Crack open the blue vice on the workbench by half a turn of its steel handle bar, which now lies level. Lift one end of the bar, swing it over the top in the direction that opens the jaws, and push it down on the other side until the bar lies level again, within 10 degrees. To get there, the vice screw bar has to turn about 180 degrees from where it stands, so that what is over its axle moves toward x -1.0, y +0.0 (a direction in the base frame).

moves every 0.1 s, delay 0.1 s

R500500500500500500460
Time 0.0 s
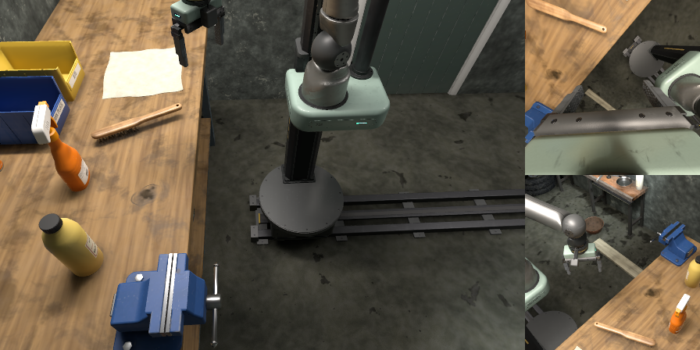C552 R469624439497600501563501578110e550552479

R501502495499499502460
R502506486498497505460
R504510476498496508460
R505514467497494512460
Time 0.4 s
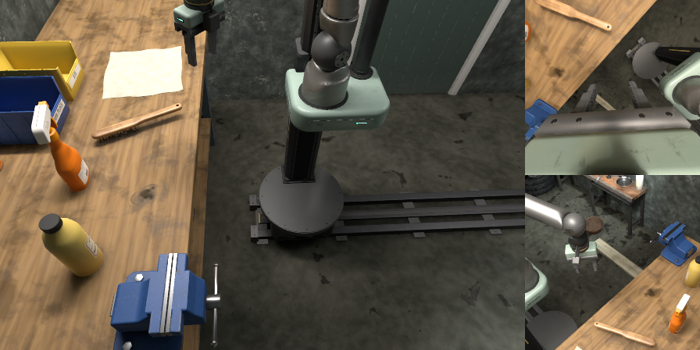C552 R469626435492600499561506579044e552552479

R507517460496493514470
R509518456496492515500
R509519454496492516500
R510519453496492516500
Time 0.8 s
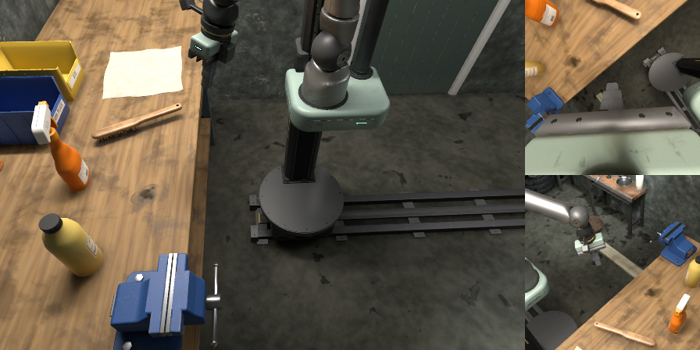C552 R472634417471595492548522585000e554552479

R511519453497492515500
R512519453498493515500
R512519453499493514500
R513519453499493513500
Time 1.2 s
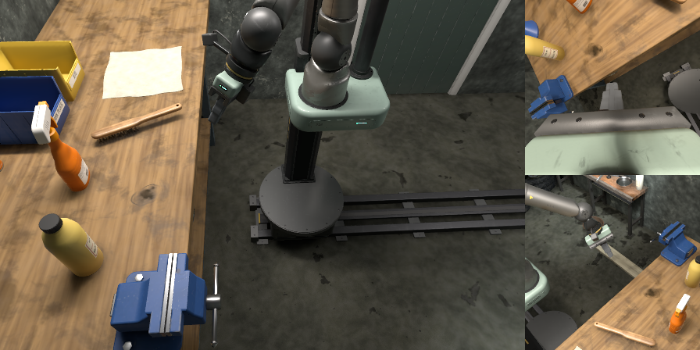C552 R477642396451586485532534589000e552552475

R513519453499493512500
R513518454499493512500
R512518454500493511500
R512519454501494510500e481514460
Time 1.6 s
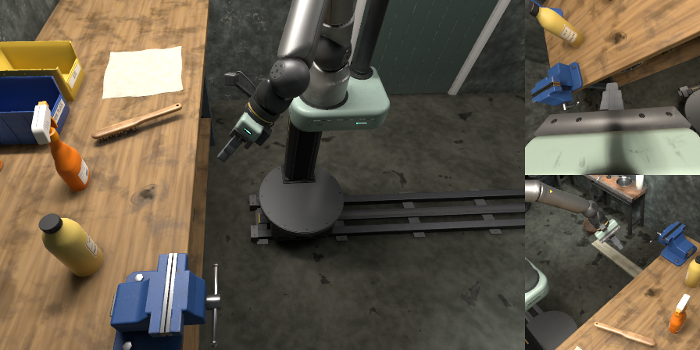C552 R483651375439576478515539591000e544555462

R512519453501494510500e483517458
R512519454501494509500e487519458
R513519454501494509500
R512519453502494508500
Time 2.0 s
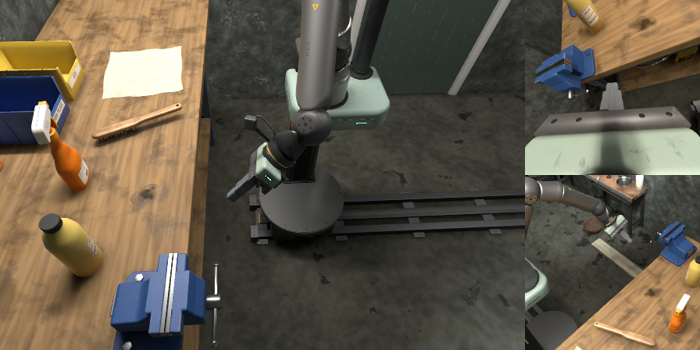C552 R489659355431567474501538593000e536562443

R511519453503493508500
R510520453503493507500
R509520453502493507500
R507520453503493506500
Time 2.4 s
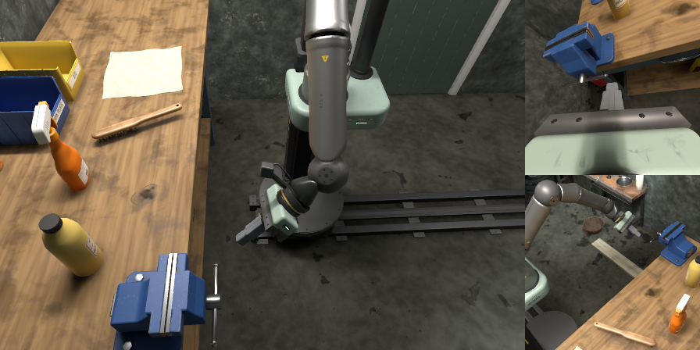C552 R494668333426560469488533594000e535574424

R505520453504493506500e498535466
R502520452504492506500
R500519456503492505500
R497515462503493504500
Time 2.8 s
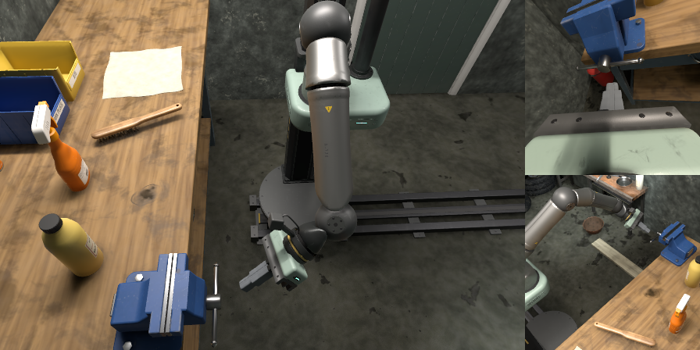C552 R495677312425555464475526593000e535590408

R495512470503494504500
R494509478502495503500
R496504487501497501500
hold
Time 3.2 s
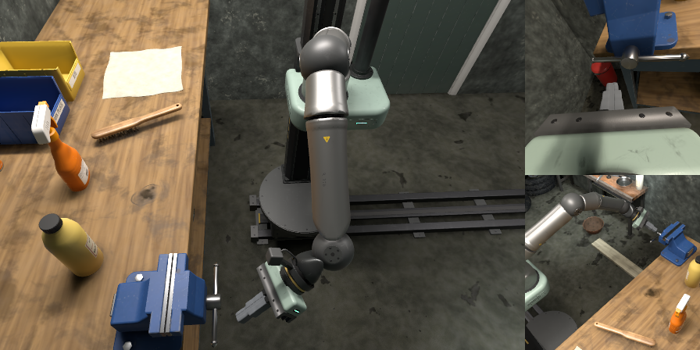C552 R494682300425553461467521592000e535602400

hold
R500500500
hold
R498501498
R496501496
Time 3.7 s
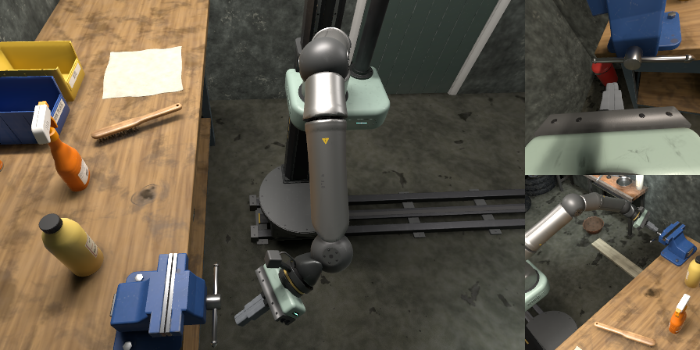C552 R493682300425553460466521592000e535603400

R492502492
R488502489
R484502487
R481500487
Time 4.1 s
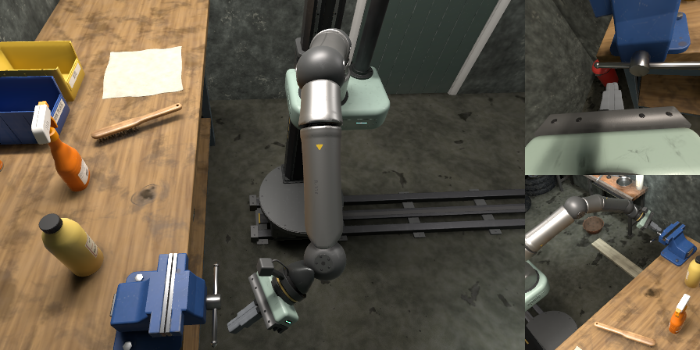C552 R489683296425553461466520592000e534607398

R483496491
R488491496
R495487498e495498502
R500484497e497496503
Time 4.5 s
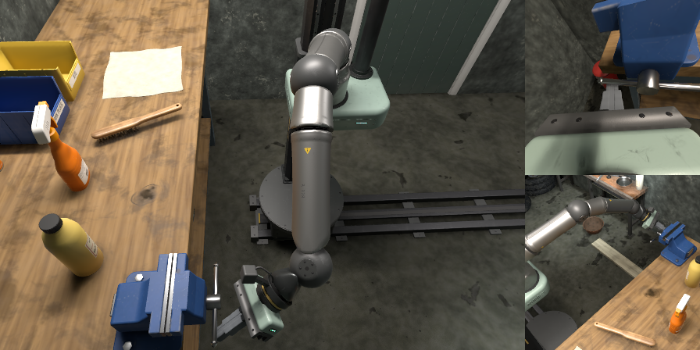C552 R483681292425553461466520592000e531611397

R500480498e499492504
R500476500
R499475503
R498476506
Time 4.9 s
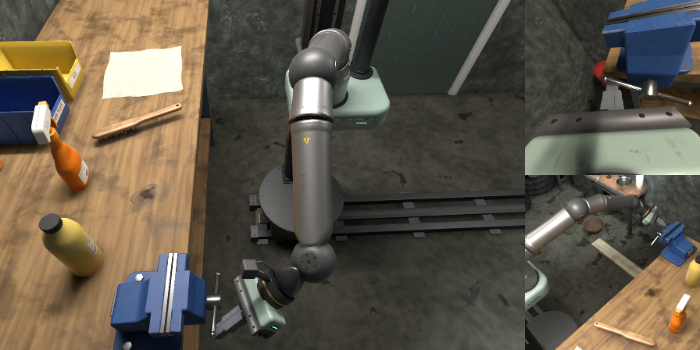C552 R484673292426554461466521592000e530608399

R497479511
R497482515500500500500
R496485519
R495488521500500500500
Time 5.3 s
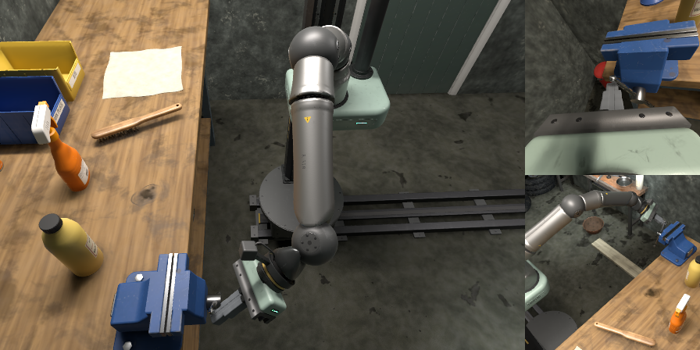C552 R484666297426555460466521592000e530600403

R493491522
R492492523500501500500
R491494523e494484515
R491498524
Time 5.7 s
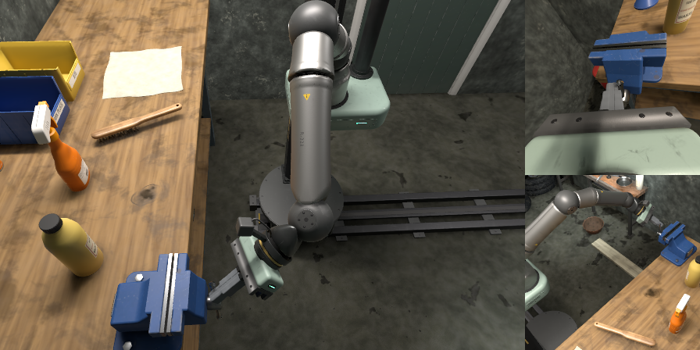C552 R482662306427555460466521592000e529591410

R492503524501501499500
R491506524
R493511521
R495516517
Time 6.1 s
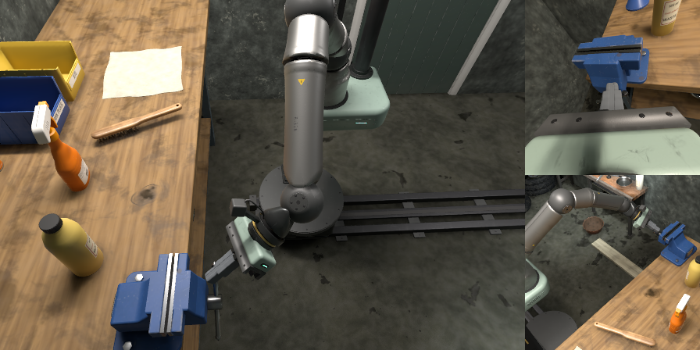C552 R480664315427556460466521592000e527585415

R496518514
R497519510
R498518507
R498514504
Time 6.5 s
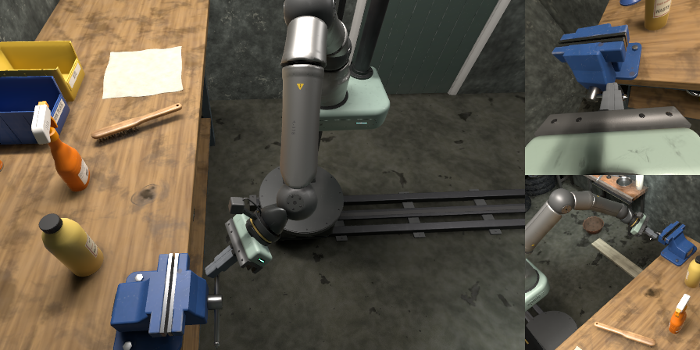C552 R478671320427556461467521592000e527585416

R500505503
R503496502
R508488504
R513484506
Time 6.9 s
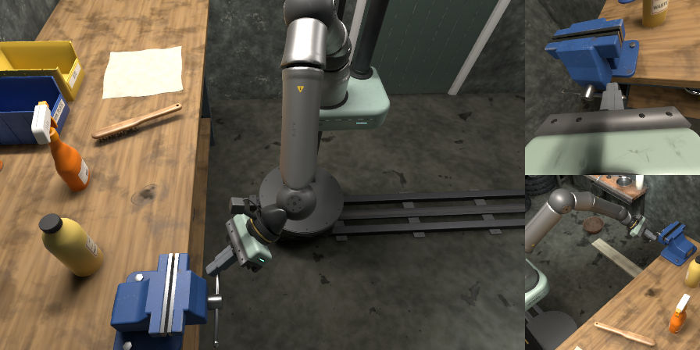C552 R479672321427556461467521592000e527585416

R514485507
R511490506
R506494503
R502497501
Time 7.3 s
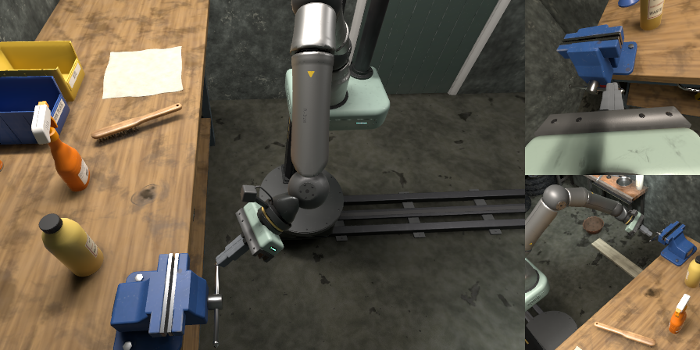C552 R484667324427556461467521592000e530580419

hold
hold
R507495504500500500540
R515489508500500500540
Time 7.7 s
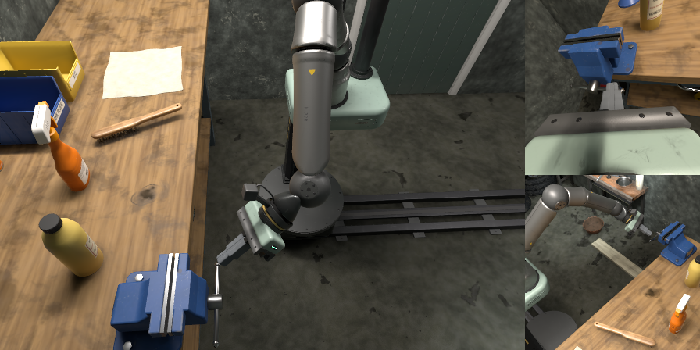C552 R485666324427556461467521592000e531579420

R524481513500500500540e509485514
R529478515500500500540e511482518
R529478515500500500540
R526480513
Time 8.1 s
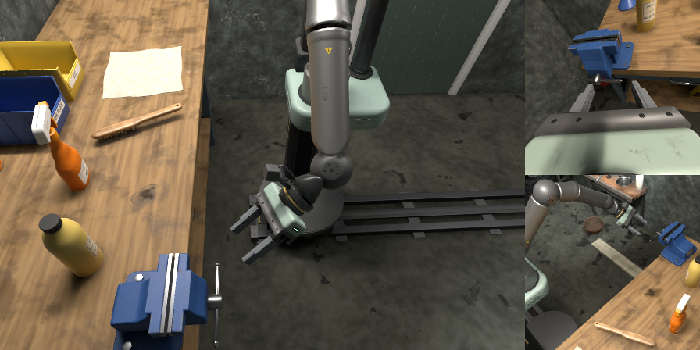C552 R496658330427556461467521592080e535573426

R519485511
R513489508
R507495503
hold
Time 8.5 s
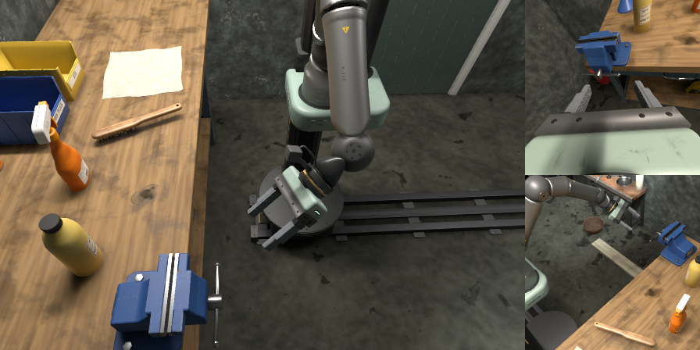C552 R503652334427556461467521592080e540568432

hold
hold
hold
hold
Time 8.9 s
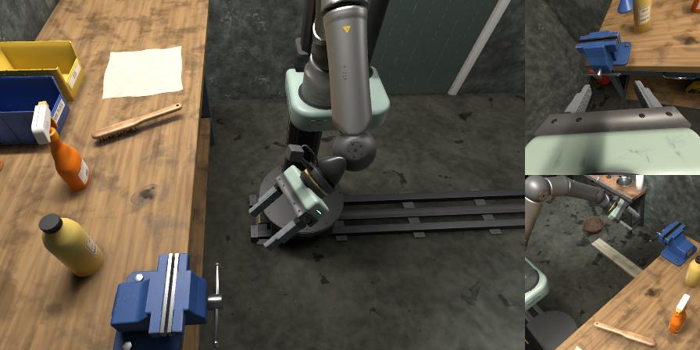C552 R504652334427556461467521592080e540568432

hold
hold
hold
hold
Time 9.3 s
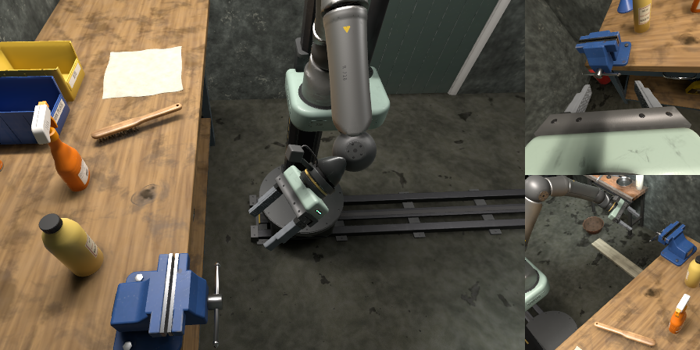C552 R504652334427556461467521592080e540568432

done
